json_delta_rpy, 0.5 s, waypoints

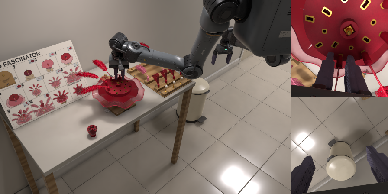R 509 -126 822, 0 0 -100, 0 100 0, 94. L 277 580 941, 14 -4 -99, 23 97 -1, 22. Base. Camera -804 737 1703, 75 -21 -63, -23 -97 5

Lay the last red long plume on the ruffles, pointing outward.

{"left": {"position": {"x": 0.5, "y": 0.8, "z": 19.0}, "rotation": {"roll": 0.4, "pitch": -0.3, "yaw": 0.0}}, "base": {"forward": -0.1, "left": 0.0, "turn_left": 0.0}}
